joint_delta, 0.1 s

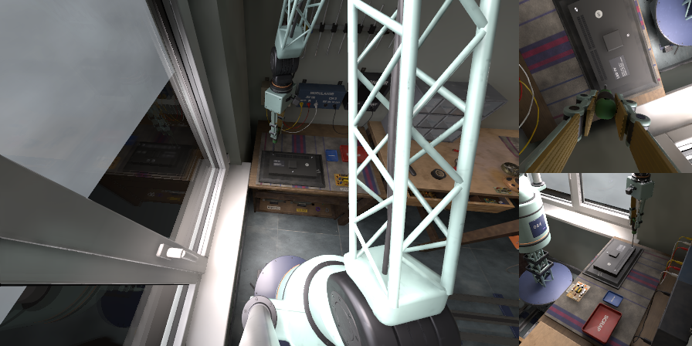R joints -16 39 112 0 30 135, 714 193 248, 0 0 -100, -88 48 0, 31. Torso joints 211. Camera 49 217 882, 54 5 -84, 9 -100 0

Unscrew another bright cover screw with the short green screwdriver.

R499500501501498704470
